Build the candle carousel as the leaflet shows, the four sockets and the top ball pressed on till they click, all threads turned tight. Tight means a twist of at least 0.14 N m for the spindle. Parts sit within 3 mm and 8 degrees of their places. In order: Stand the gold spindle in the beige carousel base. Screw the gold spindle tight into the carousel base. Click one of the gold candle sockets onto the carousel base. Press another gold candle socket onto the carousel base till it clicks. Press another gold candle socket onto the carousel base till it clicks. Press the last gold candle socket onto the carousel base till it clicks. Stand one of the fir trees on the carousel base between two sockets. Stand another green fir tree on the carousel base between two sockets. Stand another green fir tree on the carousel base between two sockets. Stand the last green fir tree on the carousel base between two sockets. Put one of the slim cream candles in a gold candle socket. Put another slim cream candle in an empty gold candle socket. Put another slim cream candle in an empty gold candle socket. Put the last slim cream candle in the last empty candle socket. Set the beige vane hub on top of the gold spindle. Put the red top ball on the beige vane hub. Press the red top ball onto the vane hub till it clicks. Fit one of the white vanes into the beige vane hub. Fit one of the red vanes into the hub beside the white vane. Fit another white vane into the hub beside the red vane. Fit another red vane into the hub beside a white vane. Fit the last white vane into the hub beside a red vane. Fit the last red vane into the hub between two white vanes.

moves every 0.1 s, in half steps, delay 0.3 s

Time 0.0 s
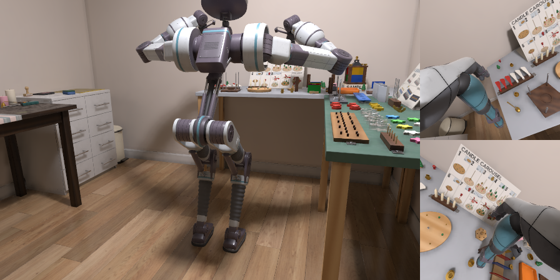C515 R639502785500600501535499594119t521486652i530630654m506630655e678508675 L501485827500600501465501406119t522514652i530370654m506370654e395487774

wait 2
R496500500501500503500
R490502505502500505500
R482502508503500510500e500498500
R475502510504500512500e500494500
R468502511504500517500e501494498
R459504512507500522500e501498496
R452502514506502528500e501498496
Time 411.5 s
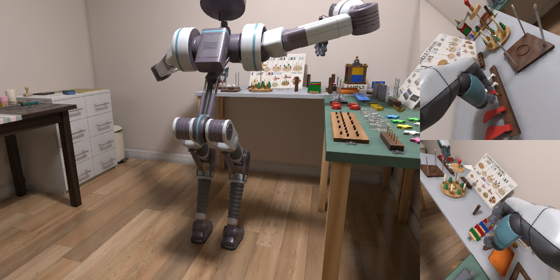C515 R674494727500600500491500600024t521536653i534580654m509580654e667462592 L527541852506598520404500528000t521457653i524429655m509445581e415520788

L503500499
L512490492500496500500
L524480481501490498500
L539466472503482499500
L550458464503478499500
L564446456503474497500
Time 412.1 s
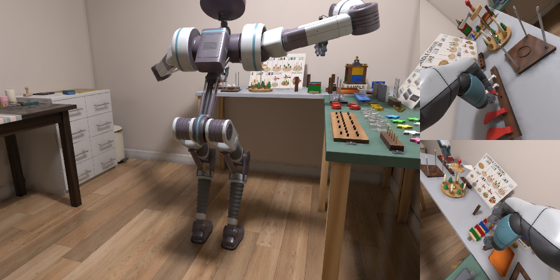C515 R674494728500600500491500600024t521536653i534580654m509580654e667462592 L528539851506598520403501526000t521457653i524429655m509444578e415520788

L572440451503470497500
L576436446503466497500e536472522
L579436445501466496500e544468525
L579436445501466496500
L579436445503466497500
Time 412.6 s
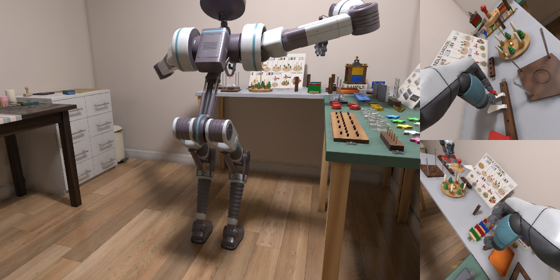C515 R674494727500600500491500600024t521536653i534580654m509580654e667462592 L543527841503597523400502504000t521457653i524429655m509444578e420517791

L578434446503466497500
L579434445503466497500
L579436445503466497500
L578436446503468497500e597448522
L576438448503468497500e596444517
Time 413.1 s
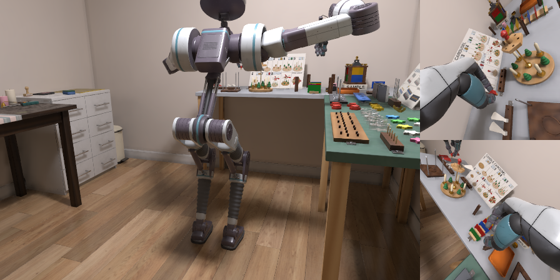C515 R674494727500600500491500600024t521536653i534580654m509580654e667462592 L563510827498597525404505473000t521457653i524429655m509444578e435508798

L572444451503470497500
L562460455503474499500
L553476462503478499500
L539496472503486499500
L526510478503492499500
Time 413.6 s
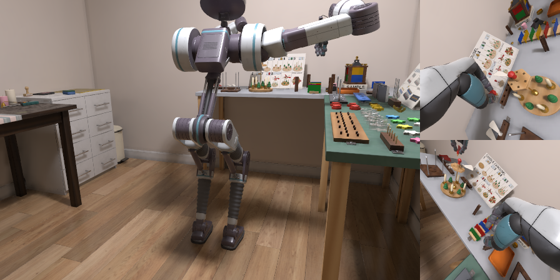C515 R674494727500600500491500600024t521536653i534580654m509580654e667462592 L582495814493596526415508447000t521457653i524429655m509444578e459496803

L514522486
L508526490500498500500
L504524495
L503518497
L501510498
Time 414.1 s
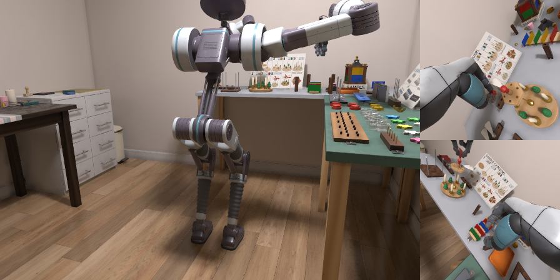C515 R674494727500600500491500600024t521536653i534580654m509580654e667462592 L589496808491596526421509439000t521457653i524429655m509444578e472493803

hold
hold
hold
L500502500498498499500
L500506500494494498500
L500510500493492497500
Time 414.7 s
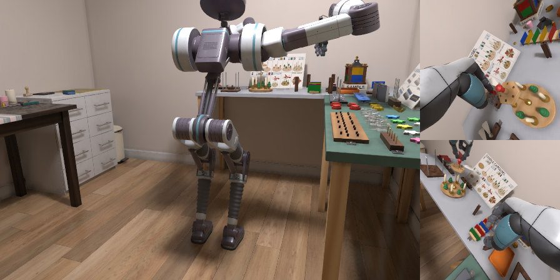C515 R674494727500600500491500600024t521536653i534580654m509580654e667462592 L590499807491596526421509439000t521457653i524429655m509444578e472496803

L499512502491490496500e496504500
L497510501493492497500e498504499
L498506499
L501506498
L502506501
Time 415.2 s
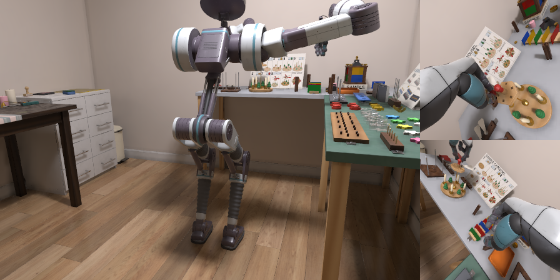C515 R674494727500600500491500600024t521536653i534580654m509580654e667462592 L590501807492598520425507434000t521457653i524429655m509444578e472497803

L500506500
L500506500
L500506500
L500508500
L500508500t502491498
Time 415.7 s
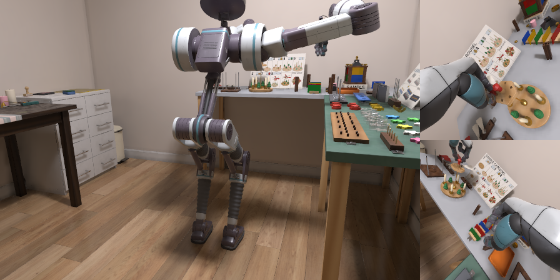C515 R674494727500600500491500600024t521536653i534580654m509580654e667462592 L590502807492598519426507433000t521457653i524429655m509444578e472498803

L500508500
L500508500
L500510500
hold
hold
